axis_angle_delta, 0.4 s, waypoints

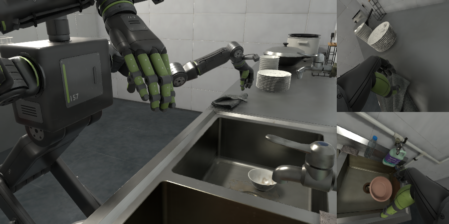R 460 -207 1109, 0 0 -100, 91 -42 0, 96, tips 15 -12 123, 21 106 124, 4 106 125, -13 107 122, -28 104 102. L 450 751 883, 1 2 -100, -32 -95 -3, 36, tips 15 -21 125, 21 -72 125, 4 -72 125, -13 -73 122, -28 -75 109. Camera 702 -600 1248, -43 83 -35, 89 45 -1

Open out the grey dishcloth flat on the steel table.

right position: 0.0 0.0 0.0
left position: 0.0 -0.9 -6.4; rotation: 0.45 0.08 0.89 11.0; thumb: 0.0 0.0 0.0; index: 0.0 -0.1 0.0; middle: 0.0 0.0 0.0; ring: 0.0 0.0 0.0; little: 0.1 0.1 0.0
